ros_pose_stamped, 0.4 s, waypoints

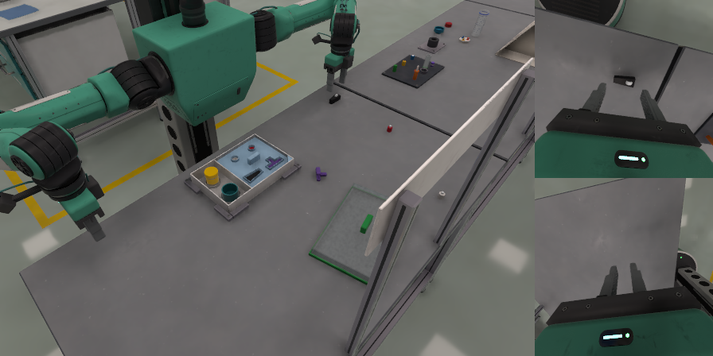R 449 -558 184, 0 0 -100, -100 -2 0, 23. L 342 358 72, 0 -1 -100, -5 100 0, 65. Base. Camera 1002 -592 749, -52 47 -71, 69 72 -3
right_pose: {position: {x: 0.4485, y: -0.5585, z: 0.1842}, orientation: {x: 0.713, y: -0.701, z: -0.001, w: 0.001}}
right_gripper: {position: 0.0234}
left_pose: {position: {x: 0.3419, y: 0.3584, z: 0.0723}, orientation: {x: 0.025, y: -1.000, z: 0.002, w: 0.001}}
left_gripper: {position: 0.0647}
base: {forward: 0.0000, left: 0.0000, turn_left: 0.000}

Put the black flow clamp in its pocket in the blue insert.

right_pose: {position: {x: 0.4484, y: -0.5586, z: 0.1842}, orientation: {x: 0.713, y: -0.701, z: -0.001, w: 0.001}}
left_pose: {position: {x: 0.3428, y: 0.3573, z: 0.0319}, orientation: {x: 0.024, y: -1.000, z: 0.003, w: 0.001}}
